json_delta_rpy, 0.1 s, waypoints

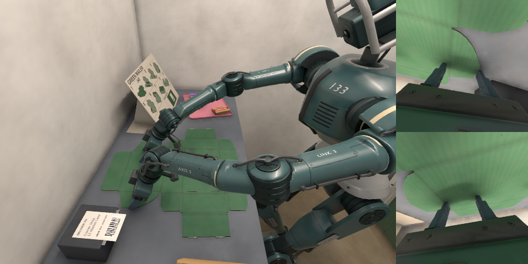R 713 -76 18, 55 1 -84, -2 100 0, 60. L 702 133 18, 46 -7 -88, 1 100 -7, 71. Base. Camera 505 595 615, -2 -81 -58, -100 1 2

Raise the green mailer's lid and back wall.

{"right": {"position": {"x": 0.5, "y": -2.5, "z": -11.9}, "rotation": {"roll": -0.6, "pitch": 1.1, "yaw": -0.6}}, "left": {"position": {"x": 0.9, "y": -10.1, "z": 0.0}, "rotation": {"roll": -0.5, "pitch": -0.2, "yaw": -1.0}}, "base": {"forward": -0.1, "left": 0.0, "turn_left": 0.0}}
